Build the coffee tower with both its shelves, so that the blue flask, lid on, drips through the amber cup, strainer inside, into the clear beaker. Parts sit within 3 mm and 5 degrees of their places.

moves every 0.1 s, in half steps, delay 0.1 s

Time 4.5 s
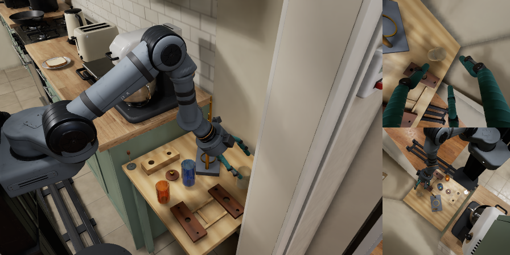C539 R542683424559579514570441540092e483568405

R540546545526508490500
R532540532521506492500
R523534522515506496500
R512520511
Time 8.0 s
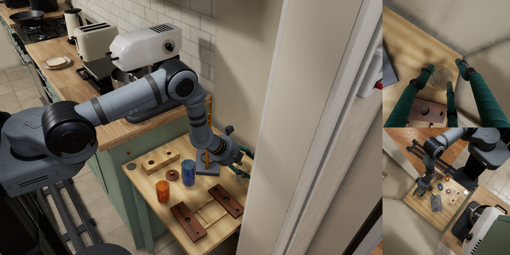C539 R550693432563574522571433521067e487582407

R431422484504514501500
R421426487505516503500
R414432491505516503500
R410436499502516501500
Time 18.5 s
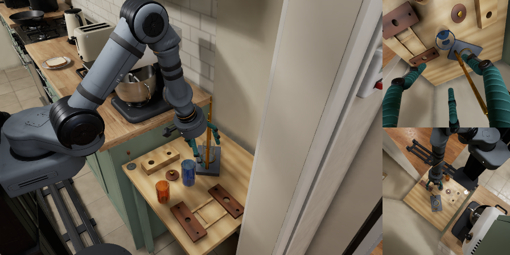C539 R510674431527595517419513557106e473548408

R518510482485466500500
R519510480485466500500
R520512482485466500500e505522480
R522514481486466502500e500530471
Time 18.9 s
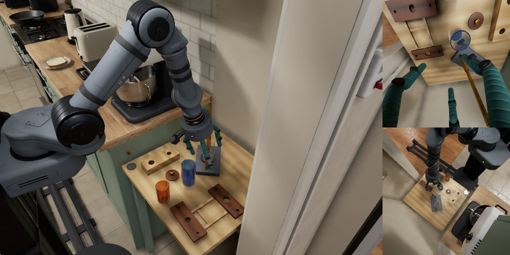C539 R514677428523597513407518531106e476552406

R524512481486466502500
R523516485488466501500
R525522486486466502500
R526526482487466504500
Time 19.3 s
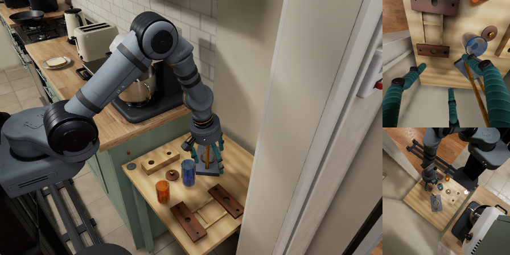C539 R519681424518598508402518504106e479557404

R530528481487466506500
R532534480487466506500
R534542482487466506500
R537550483490466507500
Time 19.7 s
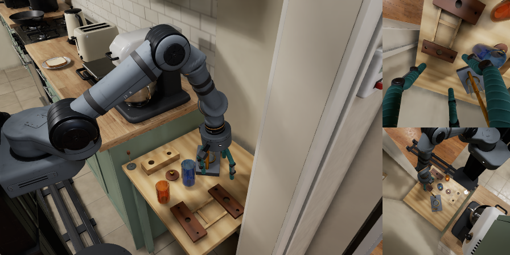C539 R525688420511599503403511477106e487566404

R536554481490466509500
R532558480493466510500
R526556482496468509500
R518548484500470506500
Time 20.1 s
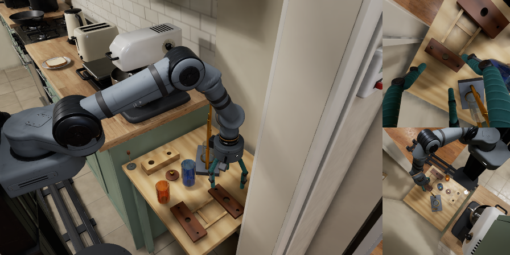C539 R532700416502600499412501453106e496580404

R513538488501474504500
R507528490501480502500
R505518494500488500500
hold
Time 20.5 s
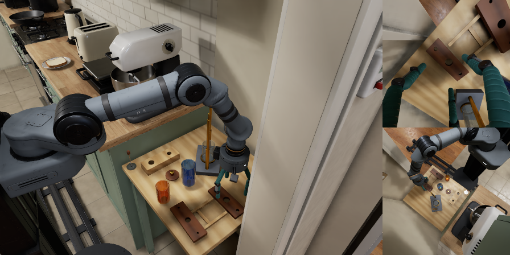C539 R534707413499600500420499440106e498588403

R502502499
hold
R499500498500500500500
hold
hold
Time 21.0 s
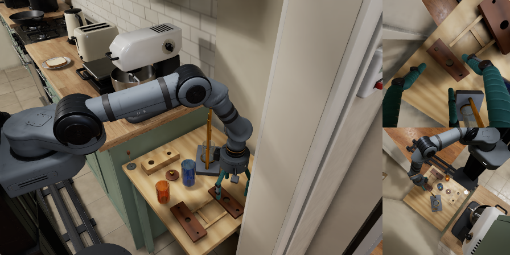C539 R534707413500600500420500440106e498588402

R499520502499500498500
R497542503
R497552503498500499500
R500550500
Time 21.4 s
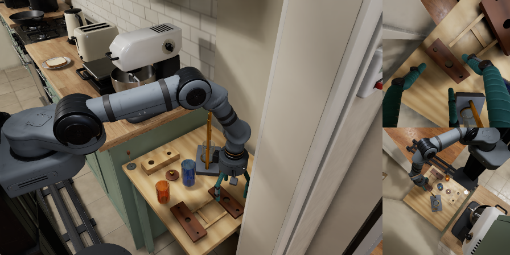C539 R534713414500600499420500440106e499594404

R500538500499500498500
R500524500
R500512500
hold
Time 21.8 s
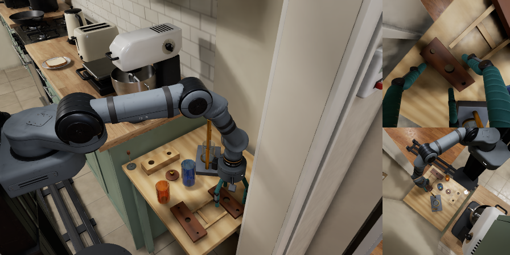C539 R534720414501600499420500440106e499599405

hold
hold
R500502500500500500467
hold
R502502499
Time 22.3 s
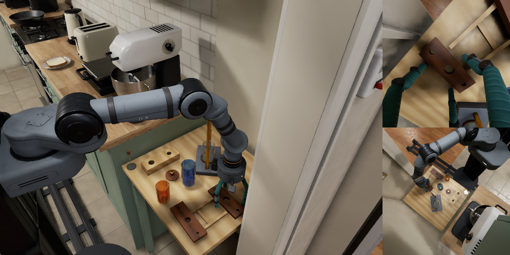C539 R534721414501600499420500440105e499599405

hold
R500500500
hold
hold
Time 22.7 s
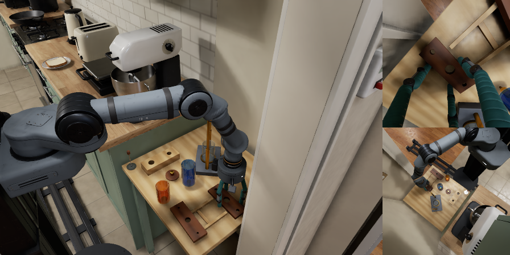C539 R534721414501600499420500440082e500599404

hold
R500492500
R500482500
R501464502500504500500
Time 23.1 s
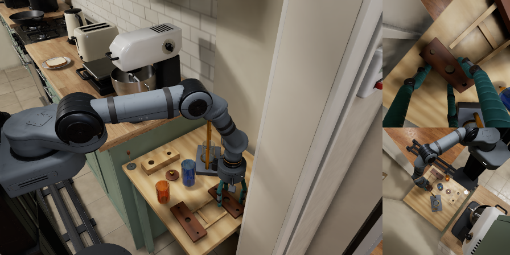C539 R534720414501600499420500440081e499599404

R501444504500506500500
R503426510501510502500
R504414515499514502500
R506406521499516502500
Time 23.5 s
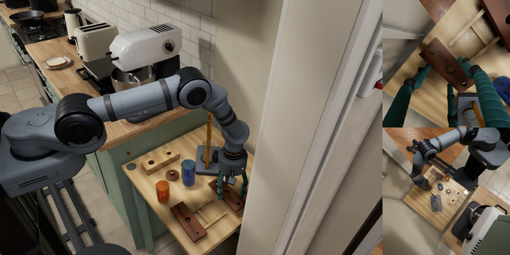C539 R534709415502600499417501444081e498589404

R508402527499518502500
R509400531497520503500
R507400531497522505500
R506402536499520502500
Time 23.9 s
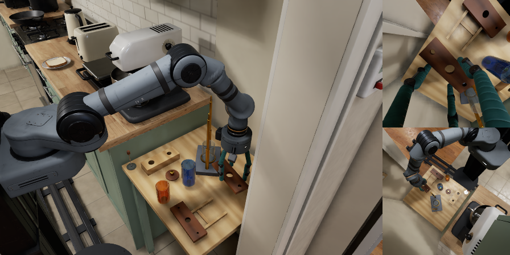C539 R536685421500600497410499457081e494571408

R506402536499520502500
R505400538499520502500
R501402539499520502500
R494404545498520501500
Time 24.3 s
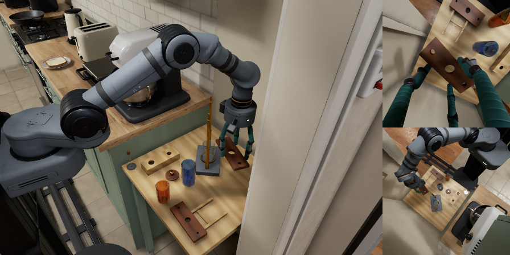C539 R537664428498600497404498471081e489562412

R489408549498522501500
R482412553498522501500
R475418559500522500500e475478528
R464432569500520500500
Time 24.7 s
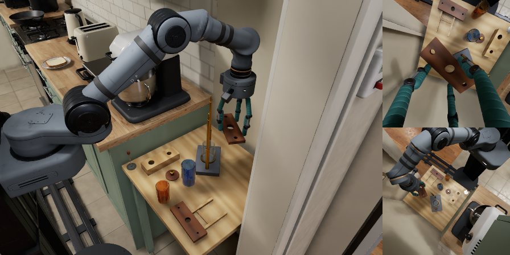C539 R535646437498600496401498485081e485556417

R455446573501522498500
R449466577501520498500
R451486575502518499500
R462508563502516499500
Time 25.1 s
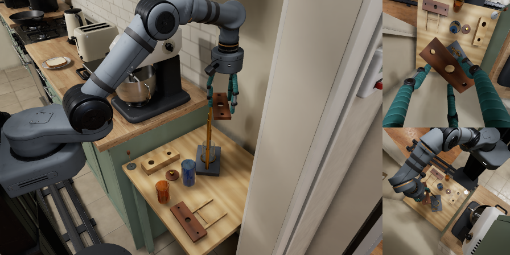C539 R525634455500600497400500503081e476551426

R475522549502512499500
R482526532502508499500
R491520519
R496512509502502499500
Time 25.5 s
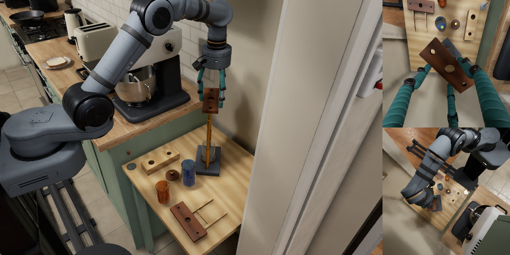C539 R520638464500600498401500511081e474551430

hold
hold
hold
hold
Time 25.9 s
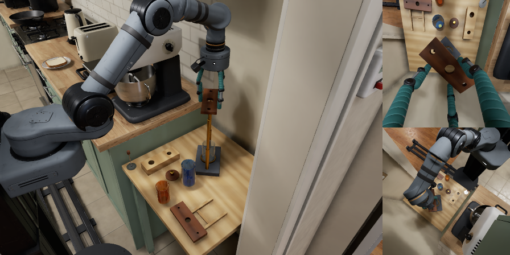C539 R520639465501600499401501512081e474552431

R502504499498500501500
R502508501499502502500
R503512503
R501512502
